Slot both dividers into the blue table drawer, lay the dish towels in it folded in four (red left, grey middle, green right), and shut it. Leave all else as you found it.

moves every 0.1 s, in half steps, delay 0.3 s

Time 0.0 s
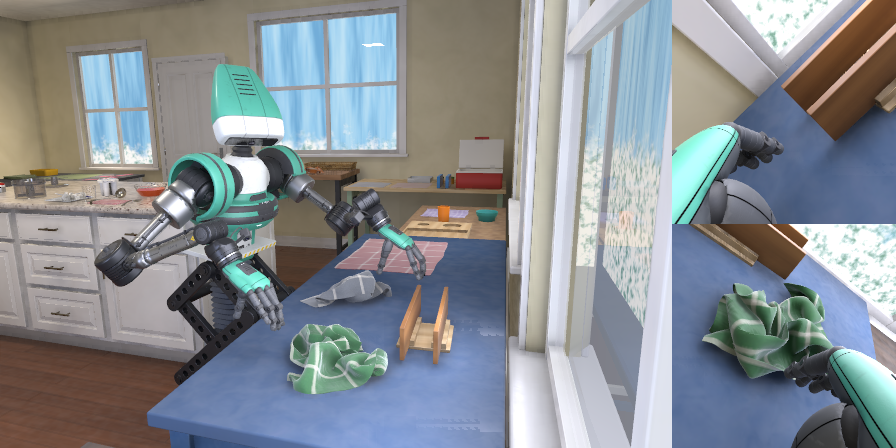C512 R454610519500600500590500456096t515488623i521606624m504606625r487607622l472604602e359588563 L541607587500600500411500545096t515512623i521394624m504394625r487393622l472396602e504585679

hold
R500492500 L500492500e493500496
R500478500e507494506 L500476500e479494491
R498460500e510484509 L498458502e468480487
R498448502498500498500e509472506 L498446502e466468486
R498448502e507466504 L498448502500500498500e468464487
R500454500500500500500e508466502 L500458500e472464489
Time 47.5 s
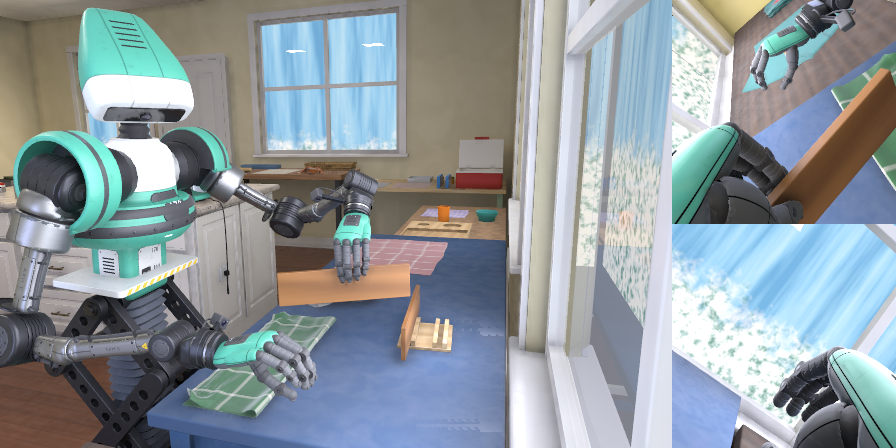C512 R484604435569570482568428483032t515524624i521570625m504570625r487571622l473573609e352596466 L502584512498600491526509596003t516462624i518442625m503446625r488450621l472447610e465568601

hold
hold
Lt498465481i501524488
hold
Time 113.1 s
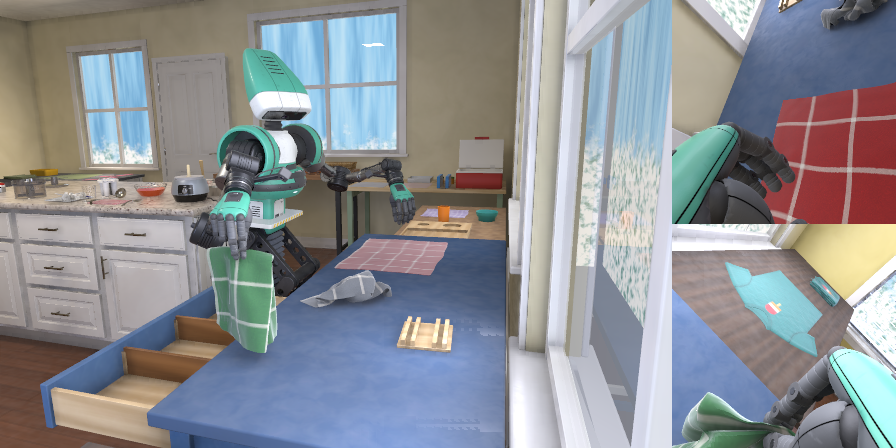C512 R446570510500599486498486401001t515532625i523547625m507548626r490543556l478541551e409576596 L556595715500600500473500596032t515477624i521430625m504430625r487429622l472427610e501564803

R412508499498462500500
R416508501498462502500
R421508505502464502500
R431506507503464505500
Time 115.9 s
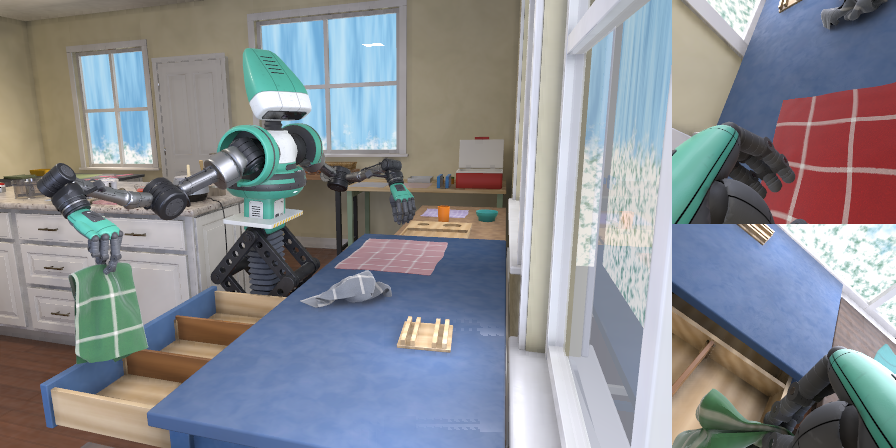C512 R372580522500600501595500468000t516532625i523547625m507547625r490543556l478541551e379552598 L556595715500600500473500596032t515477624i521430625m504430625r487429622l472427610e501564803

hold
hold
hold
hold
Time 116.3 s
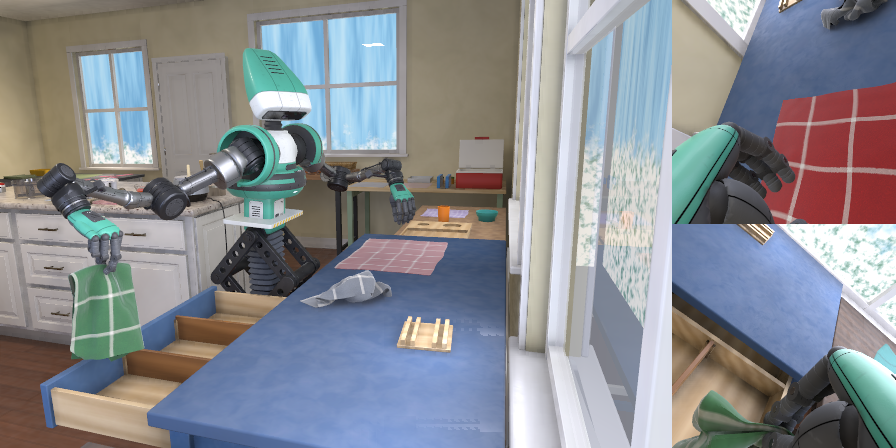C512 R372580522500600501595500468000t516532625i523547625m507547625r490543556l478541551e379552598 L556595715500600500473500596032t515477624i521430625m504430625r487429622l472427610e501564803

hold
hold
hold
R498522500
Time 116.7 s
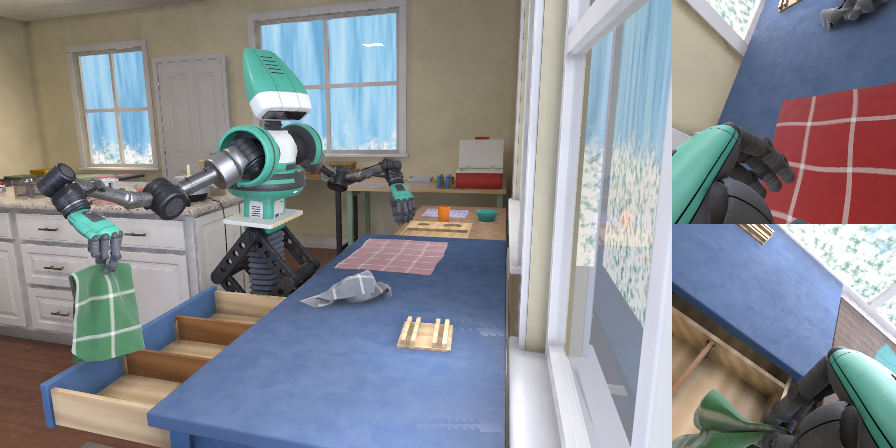C512 R372580522500600501595500468000t516532625i523547625m507547625r490543556l478541551e379552598 L556595715500600500473500596032t515477624i521430625m504430625r487429622l472427610e501564803

R496548499498498500500
R489568502
R478574505
R456564513
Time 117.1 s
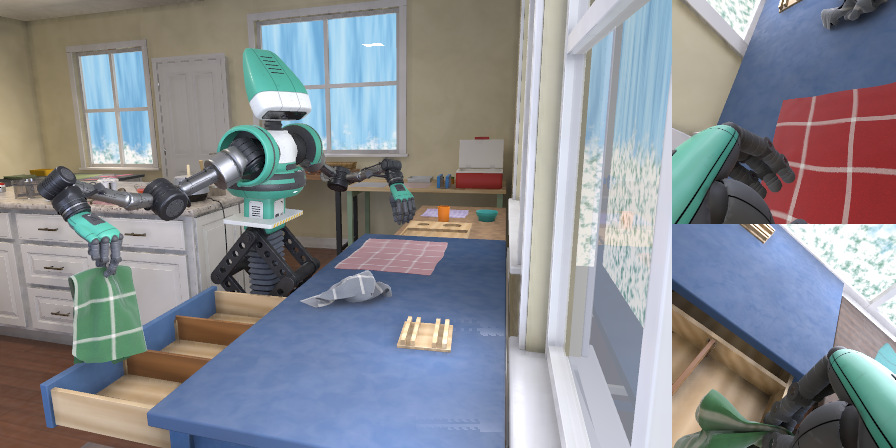C512 R371585522500600500595500469000t516532625i523547625m507547625r490543556l478541551e379554599 L556595715500600500473500596032t515477624i521430625m504430625r487429622l472427610e501564803

R440550521
R438546521
R449552517498500502500
R489556502495500503500
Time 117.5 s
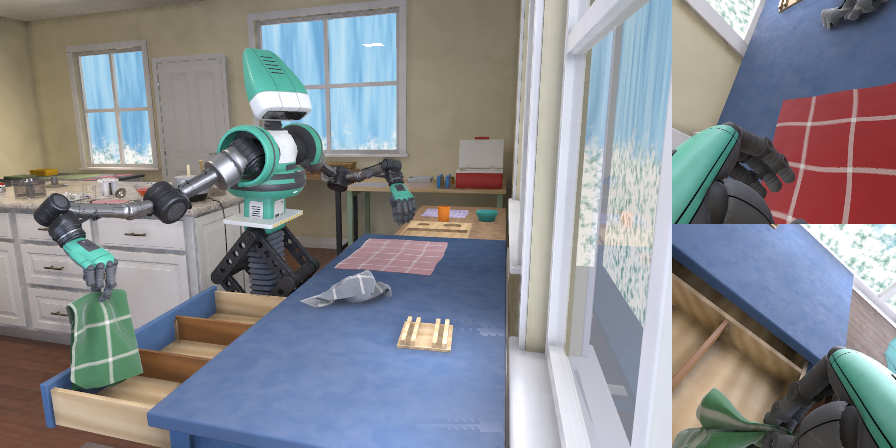C512 R365598523500600500595500469000t516532625i523547625m507547625r490543556l478541551e379555600 L556595715500600500473500596032t515477624i521430625m504430625r487429622l472427610e501564803

R529558490493502503500
R555556482493500503500
R564552480491500502500
R565550478488500499500
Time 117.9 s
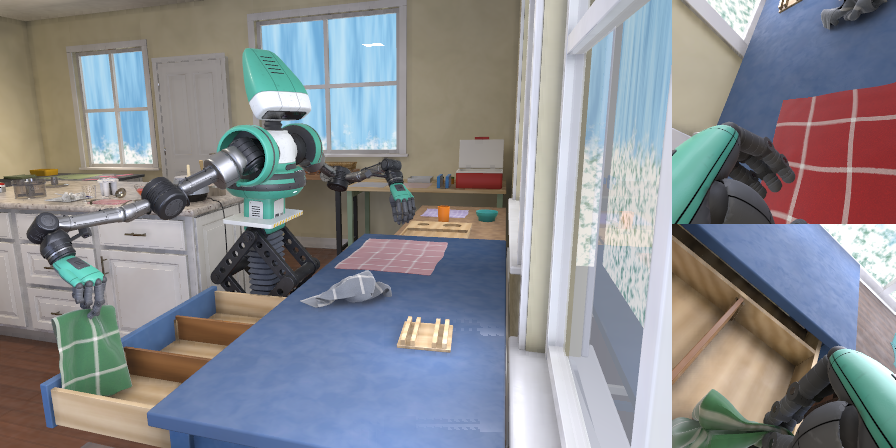C512 R359609526500600498595500469000t516532625i523547625m507547625r490543556l478541551e379552599 L556595715500600500473500596032t515477624i521430625m504430625r487429622l472427610e501564803

R562554481487500495500
R559556483487502493500
R559558483485502493500
R555556482485500493500
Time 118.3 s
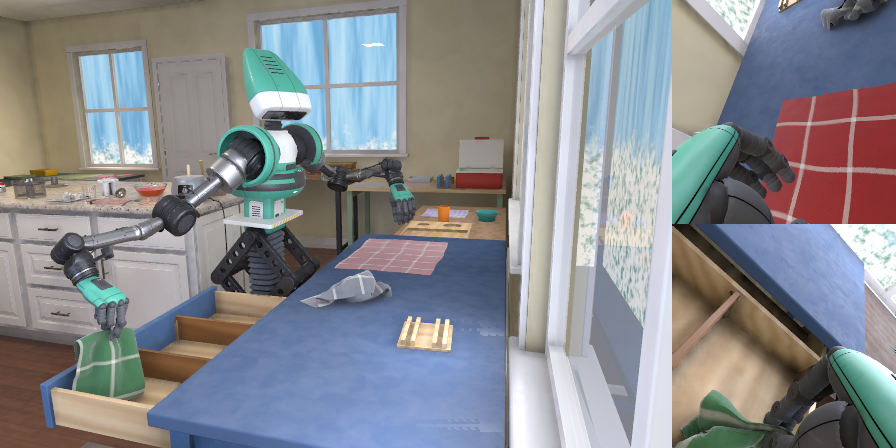C512 R372621521499600491595498469000t516532625i523547625m507547625r490543556l478541551e383565603 L556595715500600500473500596032t515477624i521430625m504430625r487429622l472427610e501564803

R551554483487500493500
R546550486489502495500
R542550487489502495500
R540548488489500495500
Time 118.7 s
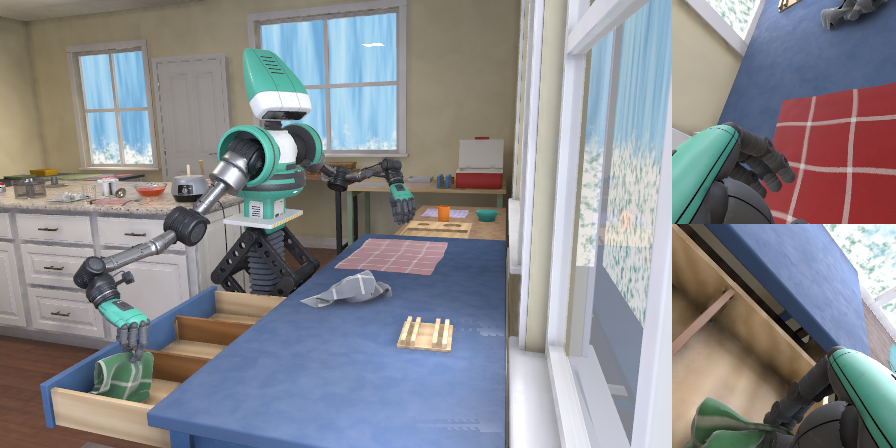C512 R385633517504598481594490469000t516532625i523548625m507547625r490543556l478541551e390573605 L556595715500600500473500596032t515477624i521430625m504430625r487429622l472427610e501564803

R540548488489500495500
R540548488489502495500
R538546488489502493500
R533540489491502494500
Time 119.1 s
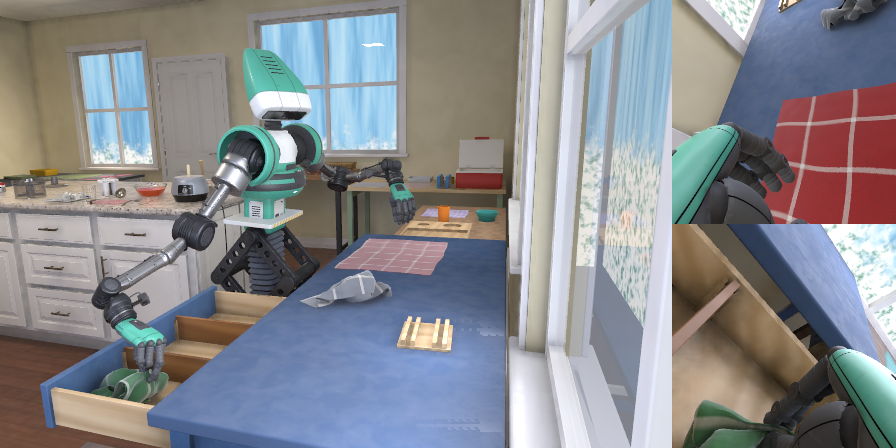C512 R394644514507596474594484469000t516532625i523548625m507547625r490543556l478541551e395577604 L556595715500600500473500596032t515477624i521430625m504430625r487429622l472427610e501564803

R527530490493502496500
R515518495
R504506499498500500500
hold
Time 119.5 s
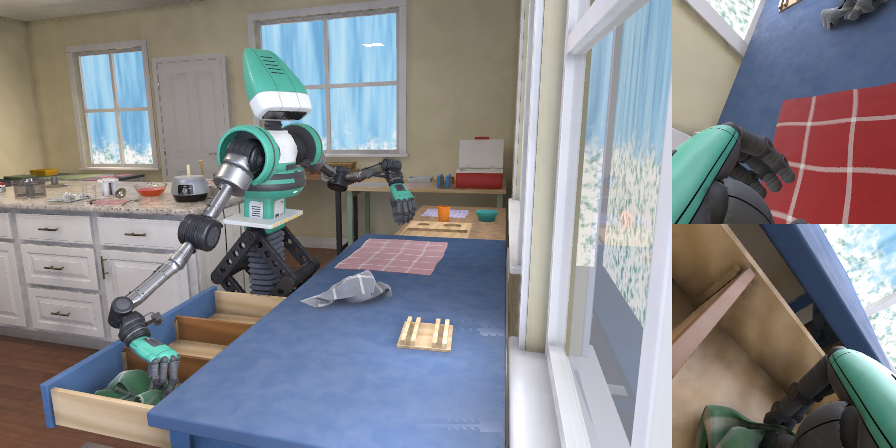C512 R402653511511594467593478469000t516532625i523548625m507547625r490543556l478541551e400577601 L556595715500600500473500596032t515477624i521430625m504430625r487429622l472427610e501564803

hold
R500500500i497489495
R502500498t501519493i499495497m499496496r500499502l500500501
R504500499t500508497i501506500m499507499r500499504l500499503
R506500499t499500499i501514501m500514500r500496507l501498507
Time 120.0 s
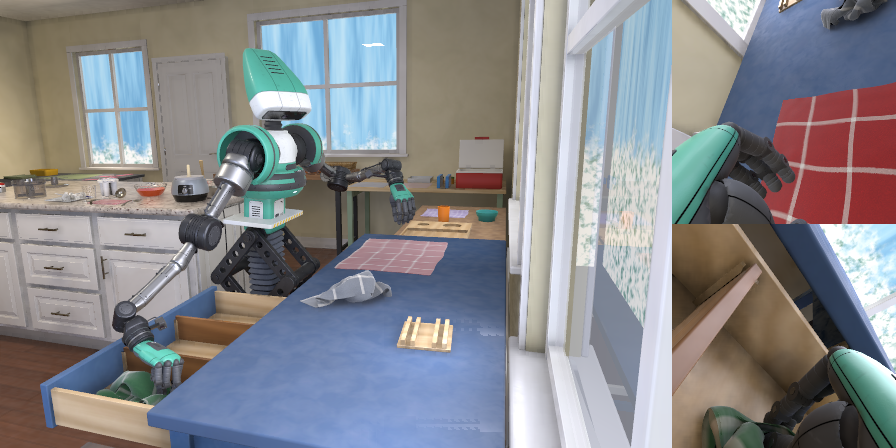C512 R403654511511593465592478469000t516532625i523548625m507547625r490543556l478541551e402577600 L556595715500600500473500596032t515477624i521430625m504430625r487429622l472427610e501564803

R511500496498498498500t499497500i501516501m499514500r500498508l501498506
R518498494t499494501i500512500m500511500
R522496493499500496500t500497500i500504499m500504500l500500502
R524492493499500494500t500499500i499499499l500500502
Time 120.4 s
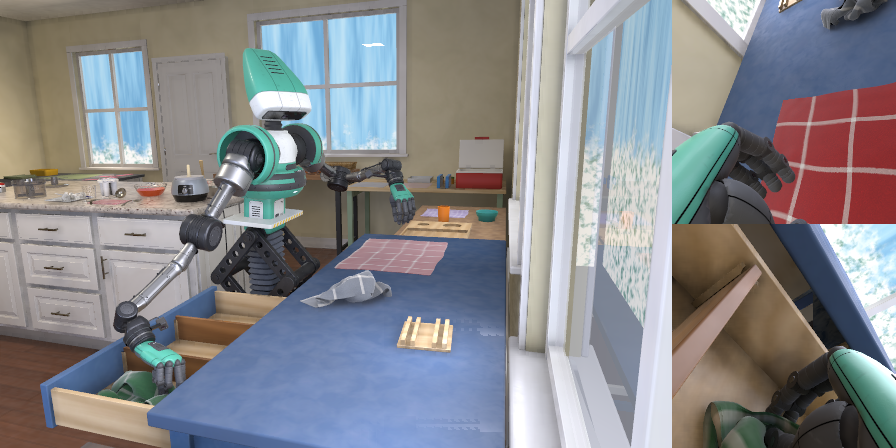C512 R405654511511593465592477469007t515535624i524557625m506557625r490540561l478540556e402577600 L556595715500600500473500596032t515477624i521430625m504430625r487429622l472427610e501564803

R516468493503500495500i500498500m500498500r500500501
R507442497509498496500
R496418501515496499500
R487400503520496502500
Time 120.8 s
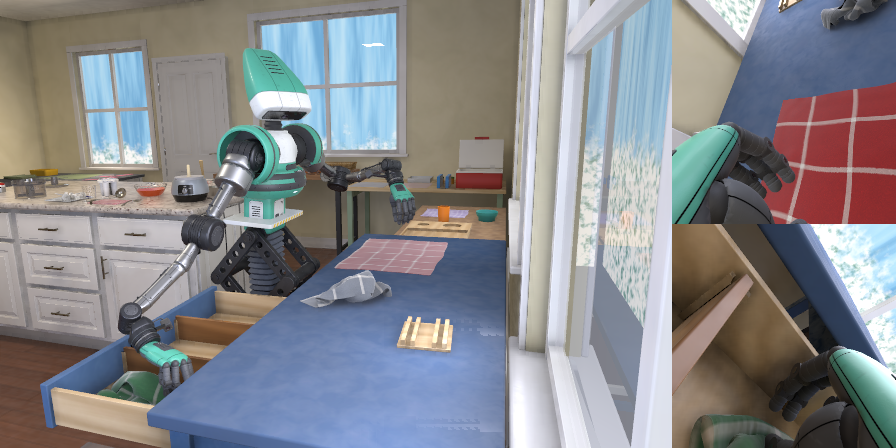C512 R409653509515593465592474470018t515531624i524564625m506563625r490540566l478539559e404577599 L556595715500600500473500596032t515477624i521430625m504430625r487429622l472427610e501564803

R480392506523496505500
R478392507524496510500
R478392507524496510500
R487398513523496509500
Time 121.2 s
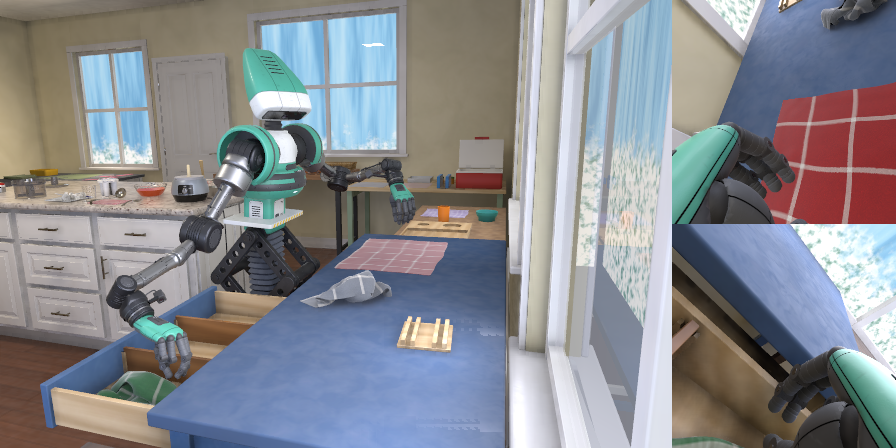C512 R408634510515596476593478469017t515531624i524563625m506562625r490540566l478539560e401579603 L556595715500600500473500596032t515477624i521430625m504430625r487429622l472427610e501564803

R516424538509494506500
R548452568493490503500
R565468584485488501500
R571472586486488499500
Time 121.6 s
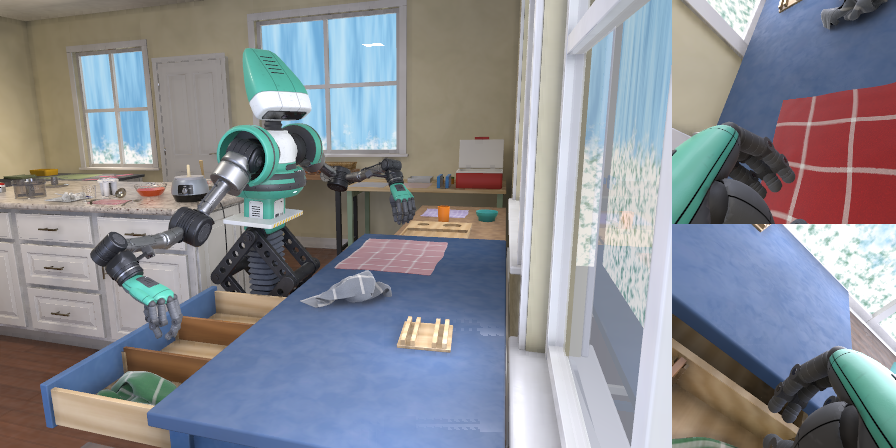C512 R404612513508599492595490469017t515531624i524563625m506562625r490540566l478539560e395573600 L556595715500600500473500596032t515477624i521430625m504430625r487429622l472427610e501564803

R573474586486488499500e524554575
R573476584486488499500
R576478581488490497500
R579482575493492496500
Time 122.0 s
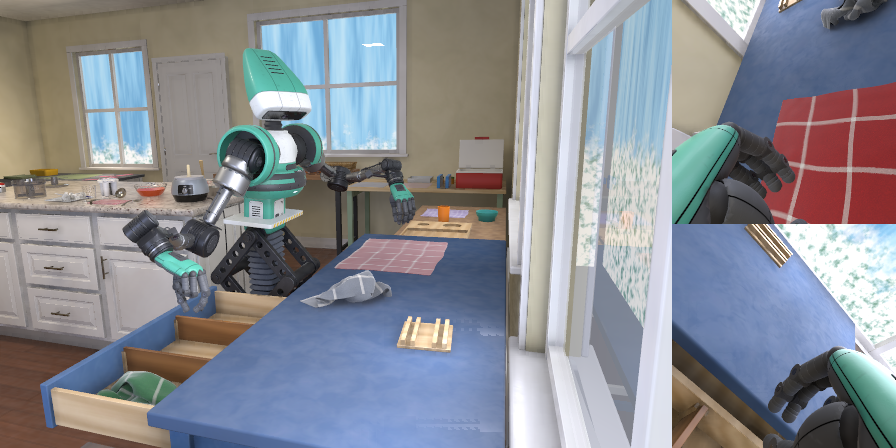C512 R419604532507598481597489479017t515531624i524563625m506562625r490540566l478539560e397588620 L556595715500600500473500596032t515477624i521430625m504430625r487429622l472427610e501564803

R587488567
R593494558503500497500
R598496555505502495500e512512538
R598496555505502495500e508508537
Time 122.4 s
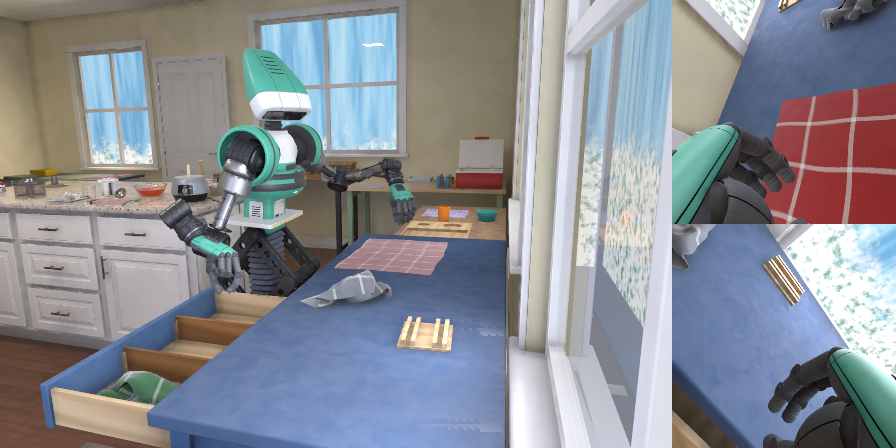C512 R435600548509596475598487485017t515531624i524563625m506562625r490540566l478539560e402594633 L556595715500600500473500596032t515477624i521430625m504430625r487429622l472427610e501564803

R596496557505502495500
R594494556503500495500e511506525
R594494556503500495500e480496514
R594496554505502495500e458486497
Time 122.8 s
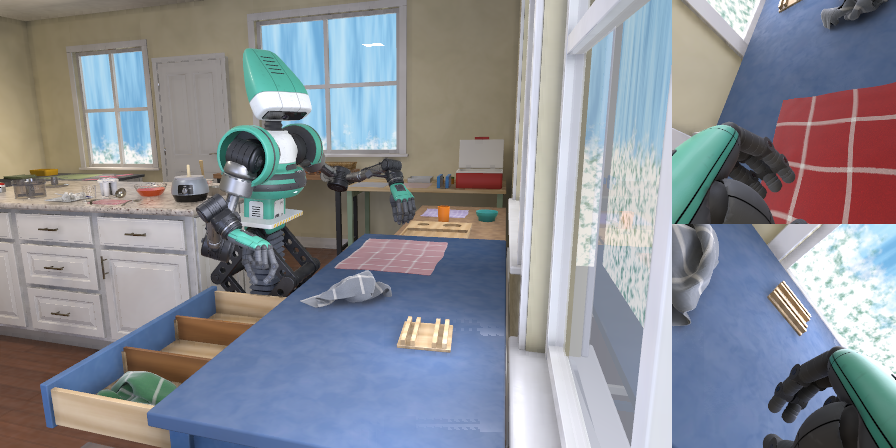C512 R453599559511597478597485483017t515531624i524563625m506562625r490540566l478539560e404596639 L556595715500600500473500596032t515477624i521430625m504430625r487429622l472427610e501564803

R596494555505502495500e453480479
R596494557505502495500e459478464
R594496556505502495500e482486461
R594498556
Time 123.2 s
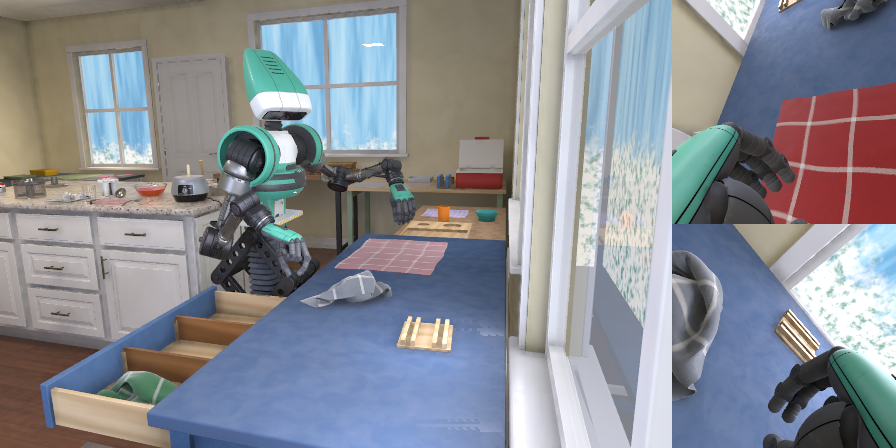C512 R474598571513597481597484481017t515531624i524563625m506562625r490540566l478539560e401596641 L556595715500600500473500596032t515477624i521430625m504430625r487429622l472427610e501565803

R596496557503500495500
R594494554505502495500
R584494548505502497500
R569496540503500497500
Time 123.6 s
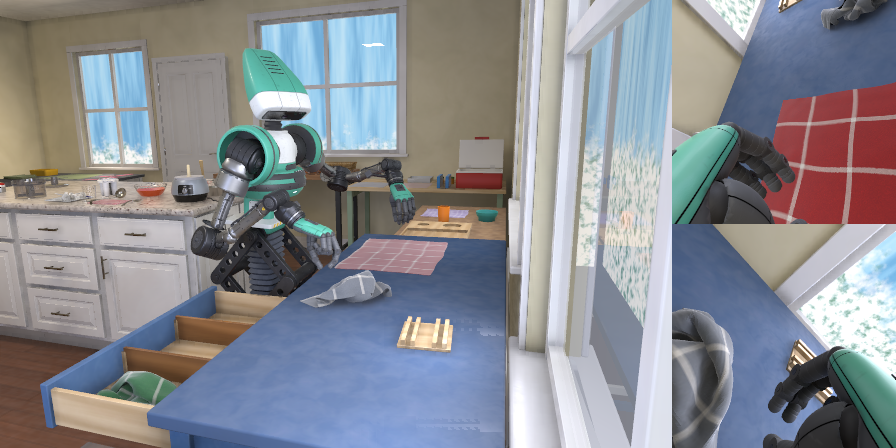C512 R494597584515598484596482480017t515531624i524563625m506562625r490540566l478539560e399593634 L556595715500600500473500596032t515477624i521430625m504430625r487429622l472427610e501564803

R547498529
R527498516
R511498507500500498500
hold
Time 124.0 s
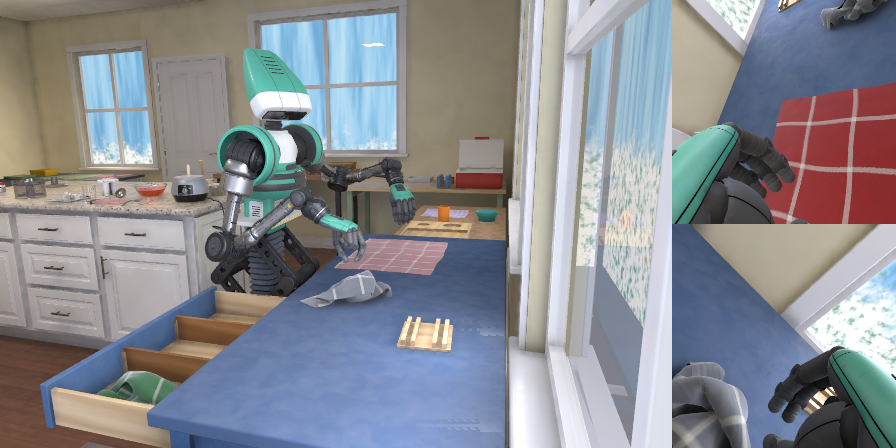C512 R511596594517598486596480478017t515531624i524563625m506562625r490540566l478539560e411597630 L556595715500600500473500596032t515477624i521430625m504430625r487429622l472427610e501564803

R500500500
hold
hold
B498505500
B496513500
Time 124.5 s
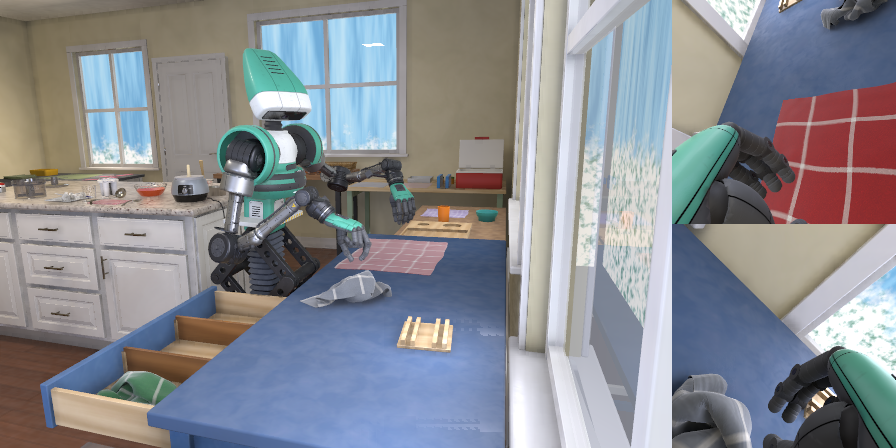C512 R513596595518597486595480478017t515531624i524563625m506562625r490540566l478539560e413597630 L556595715500600500473500596032t515477624i521430625m504430625r487429622l472427610e501564803

B493523500
B490531501
B487538501
B486542500
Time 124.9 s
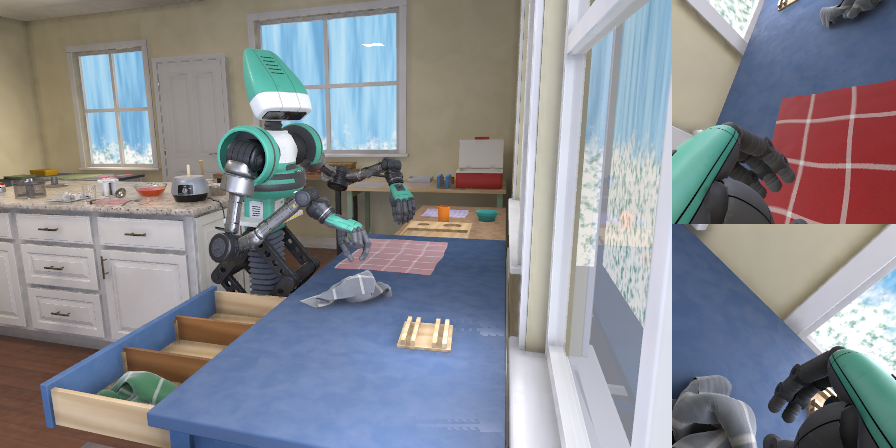C512 R513596598518598487595480478017t515531624i524563625m506562625r490540566l478539560e413597633 L556594717500600501473500596032t515477624i521430625m504430625r487429622l472427610e501564805

B486544500
B486544501
B486542501
B488537500
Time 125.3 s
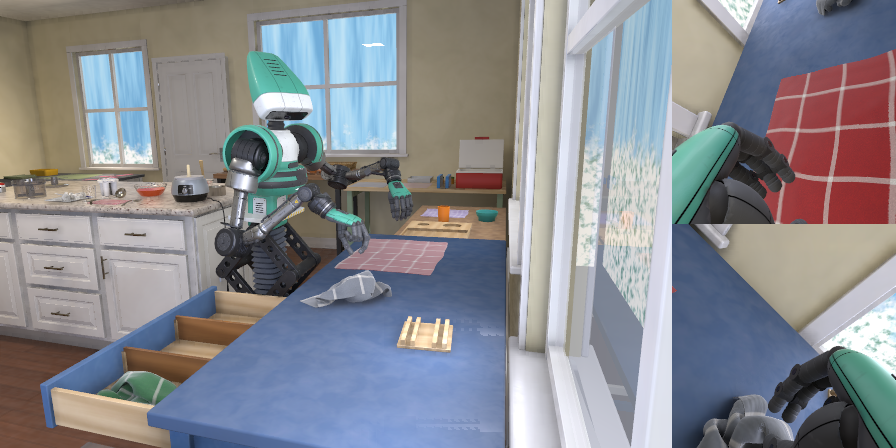C512 R513596617518597486595480478017t515531624i524563625m506562625r490540566l478539560e414597649 L556595736500600500473500596032t515477624i521430625m504430625r487429622l472427610e501564821

B490531500
B492523500
R499502494 B495514500
hold
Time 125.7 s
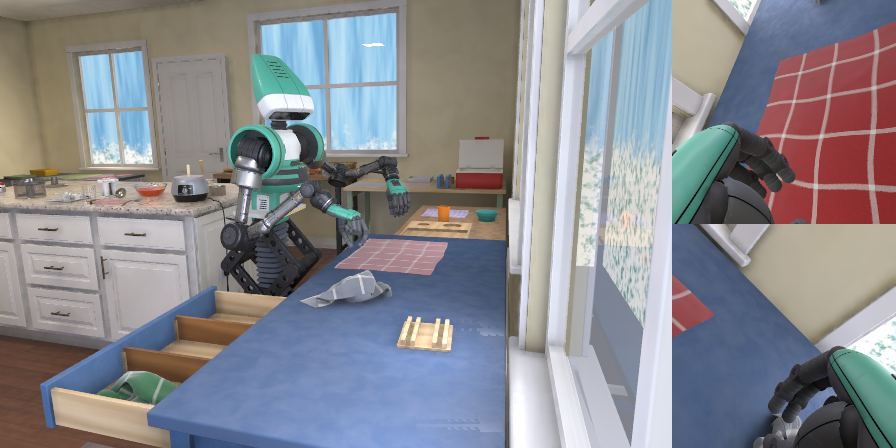C512 R514595635518597486596480479017t515531624i524563625m506562625r490540566l478539560e414597668 L556595755500600500472500596032t515477624i521430625m504430625r487429622l472427610e501564840

hold
hold
hold
hold
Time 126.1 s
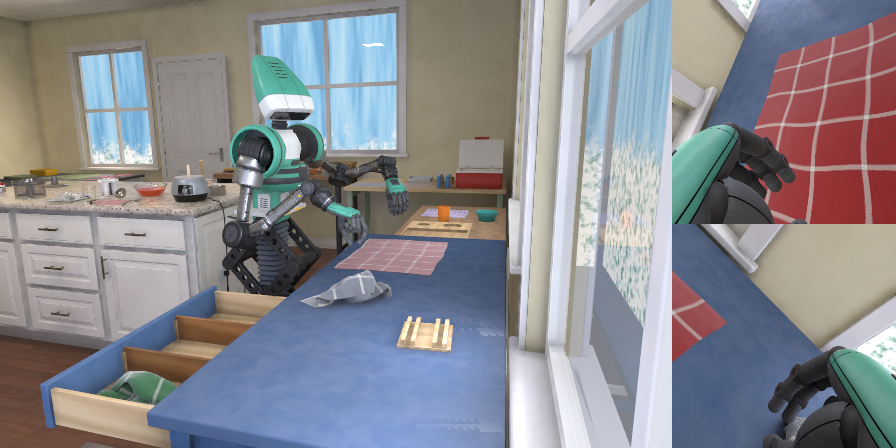C512 R514596640518597486596480479017t515531624i524563625m506562625r490540566l478539560e414597675 L556595760500600500472500596032t515477624i521430625m504430625r487429622l472427610e501564847

hold
Lt500502500i500497501m500499500
Lt500510501i500487502m500492501r501508496l501503499
Lt500523501i501475501m501480502r502523482l504519493
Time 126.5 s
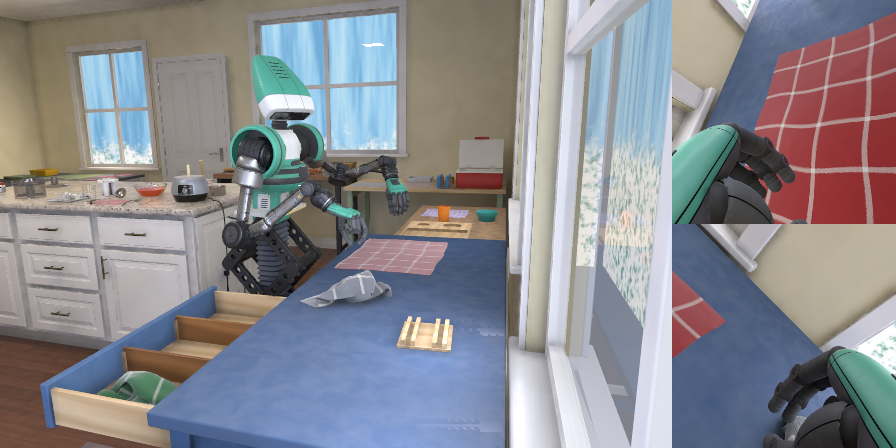C512 R514596640518597486596480479017t515531624i524563625m506562625r490540566l478539560e414597675 L556595760500600500472500596032t515477624i521430625m504430625r487429622l472427610e501564847

Lt500530499i502473499m502471501r503531460l507533475
Lt500526498i502477497m502472499r502521453l506530457
Lr501507467l502514459
Lr500500486l501502478
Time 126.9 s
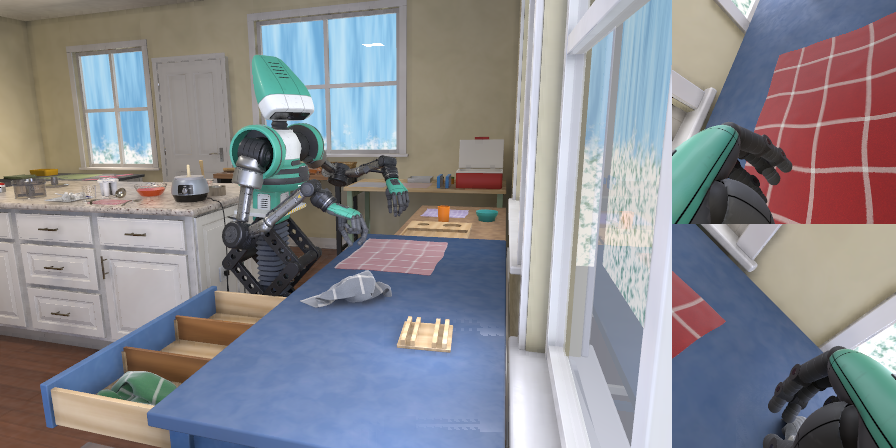C512 R514596640518597487596480478017t515531624i524563625m506562625r490540566l478539560e414597675 L556595759500600500472500596063t515492626i522411627m505416627r489446611l475439606e501564847

Ll500498493
Lr500500498l501500498
Lr500500498l500500498
R503500505t500495500i500505500m500506500 L502500502500496500500t500491501i500507501m500504499r500499496l500500498
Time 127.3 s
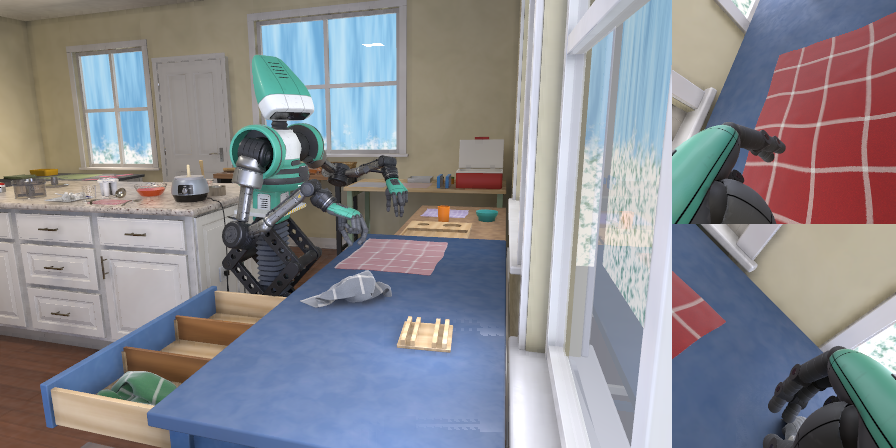C512 R514596640518597486596480479017t515531624i524563625m506562625r490540566l478539560e414597675 L556595760500600500472500596096t515512623i524394624m506394626r490461570l479461562e501564847

R514504518502502502500t500489500i500511500m500511500 L509504504500484500500t500488501i500513501m500510499
R524508530505504505500t500485500i500515500m500515500 L515508507500474500500t500488501i500514501m500512500
R529508535505504505500 L518510510498468500500t500489500i500512500m500513500
R530508538505504505500 L520510513498464498500t500488500i500512500m500513500
R532508538505504505500 L520510511500464498500t500488500i500511500m500512500
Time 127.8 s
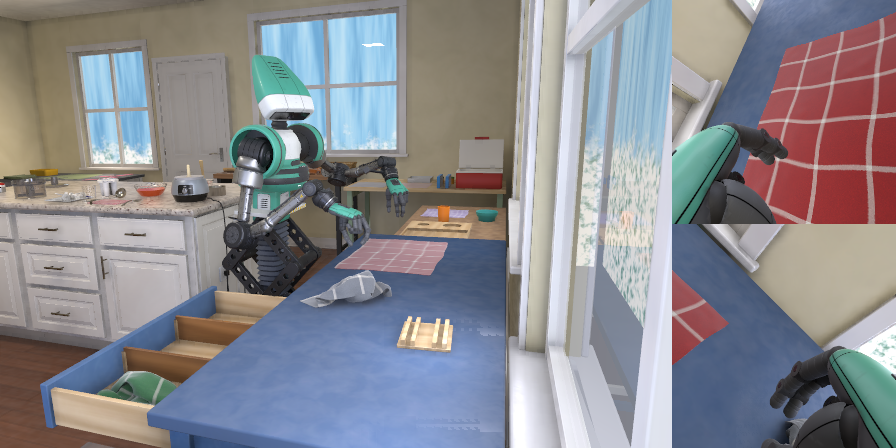C512 R515596642516598487596481477031t515524624i524570625m506570625r490540566l478539560e415597675 L557595760500600500465500594085t515503624i523404625m506400625r490460566l479461560e500564848

R532508538505504505500e527500488 L520510511500464500500t500490500i500504500m500511500
R532510538507504506500e523496479 L520510511500464500500t500496500i500505500m500505500
R531510536507504506500e529498490 L520510511500464498500t500497500i500503500m500504500
R530510538505502505500 L518510510500466498500t501495500i500504500m500502500l500500499
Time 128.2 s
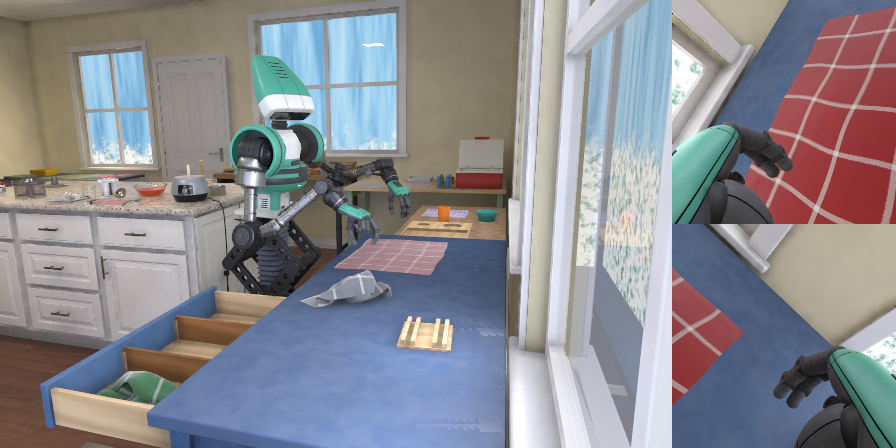C512 R522598651512599490595486474048t515515624i524578625m506578625r490540566l478539560e422599676 L561598763500600500442501582057t515489624i523418626m506416625r490460566l479461560e498565849

R532508540505502505500 L518512510500466500500t500501500i500501500m500501500
R532508538505504505500e533498491 L518510512500464500500t500495500i500503500m500503500
R530510538505504505500e531494482 L518512510500464498500t500501500i500499500m500501500
R529512535505504505500e530496494 L517512508500466498500i500499500
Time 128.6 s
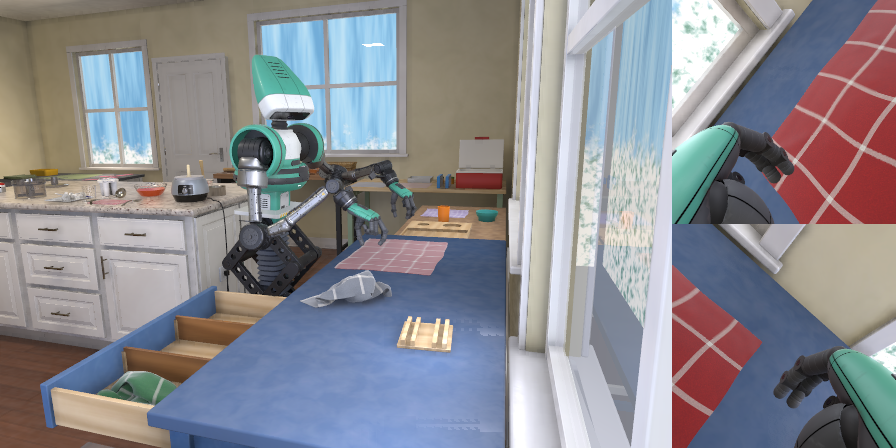C512 R528600659507600494595491471048t515515624i524578625m506578625r490540566l478539560e428598674 L566600765501600499423501564047t515484624i523422626m506421625r490460566l479461559e497567848

R525520532507504506500 L515520507500468498500m500499500l500500501
R521538525e507500504 L514538509500476500500
R514550518e492502498 L511552507500486500500
R506550508e484502500 L505552503
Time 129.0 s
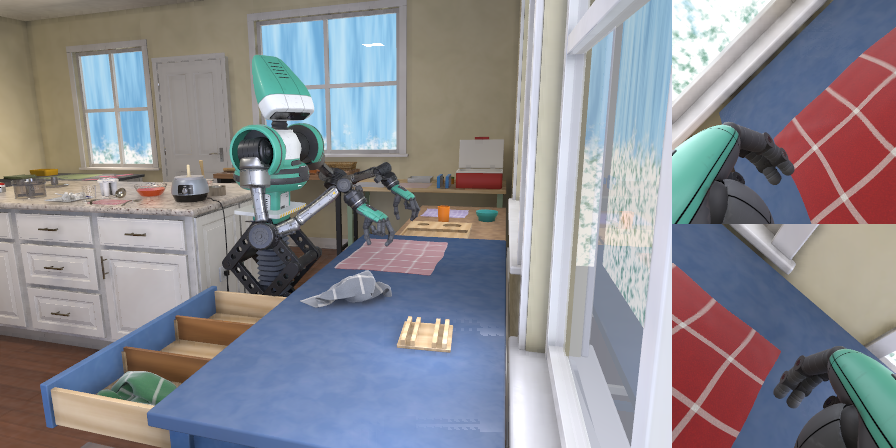C512 R535603667503600498595496468048t515515624i524578625m506578625r490540566l478539560e435598673 L569603767501600499409502542047t515484624i523422626m506422625r490460566l478461559e496570845

R500540502 L500538500
R498520500 L500520500
hold
hold
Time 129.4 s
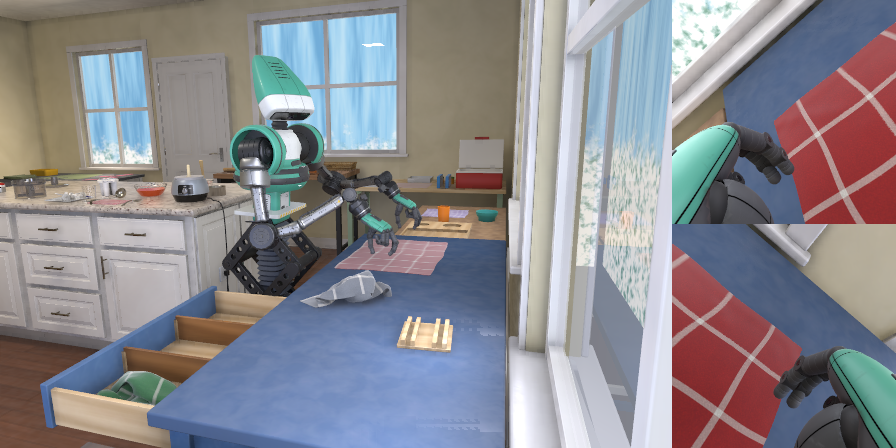C512 R537613670502600499595498467048t515515624i524578625m506578625r490540566l478539560e435598674 L572613768501600500406501533048t515485624i523422626m506422625r490460566l478461560e495574843

hold
L500498500500498500500
hold
hold
hold
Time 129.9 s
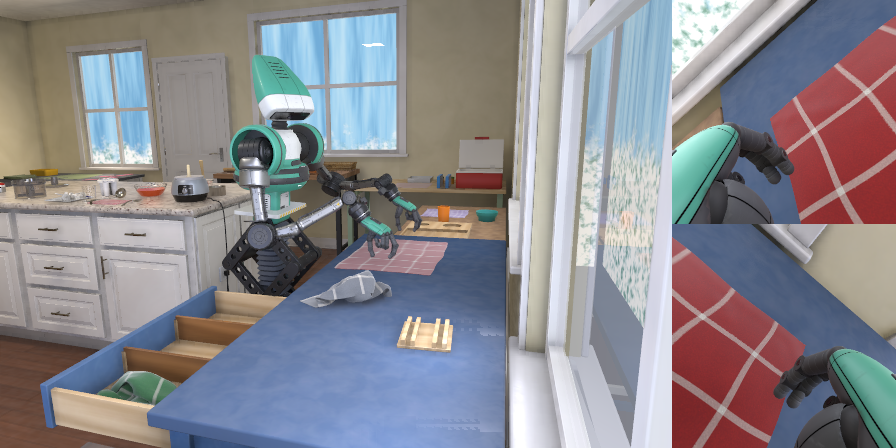C512 R537614670502600499595498467048t515515624i524578625m506578625r490540566l478539560e434598674 L571615768502600500406502533048t515485624i523422626m506422625r490460566l478461560e494575843

R500504500502502500500 L500504500
R500516500 L498518500
R500528500 L498530498
R502532500 L498532498
R502532500 L498532498
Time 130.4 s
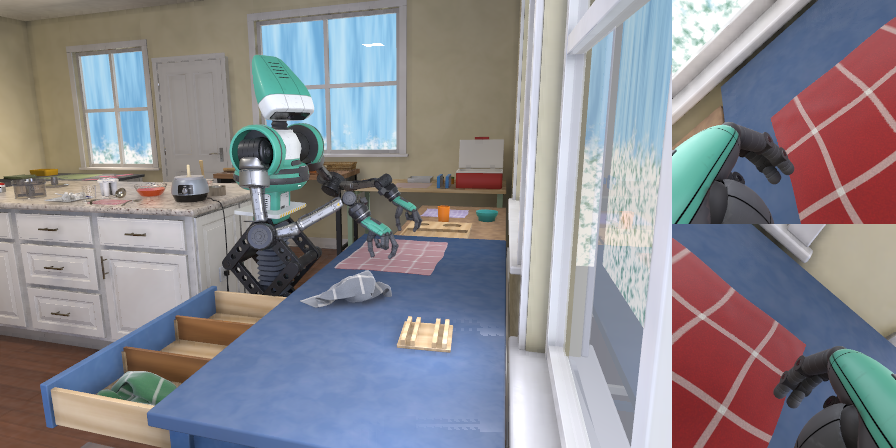C512 R537615670502600500594498467048t515515624i524578625m506578625r490540566l478539560e434598674 L571615768502600500406502533048t515485624i523422626m506422625r490460566l478461560e494575843

R502532502 L498532498
R500526502 L497528497
R500516500 L498516500
R500508500 L500508500
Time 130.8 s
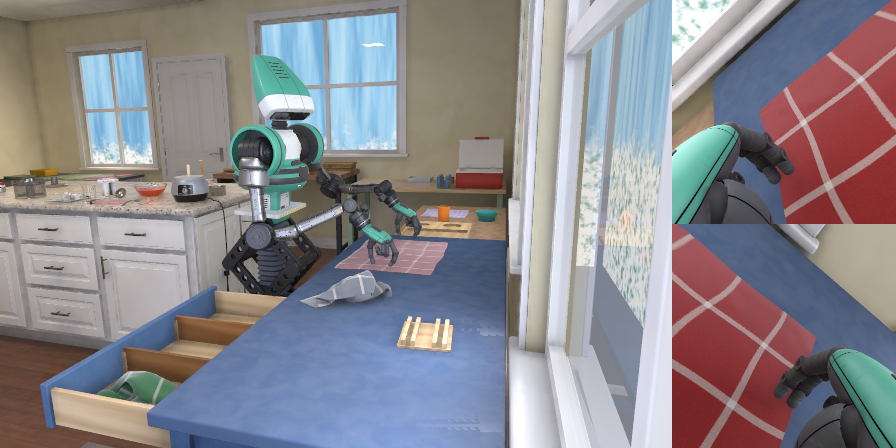C512 R538622670502600500594499467048t515515624i524578625m506578625r490540566l478539560e432598675 L571622768501600500405501533048t515485624i523422626m506422625r490460566l478461560e492577842

R500506500 L500504500
L500506498
hold
hold
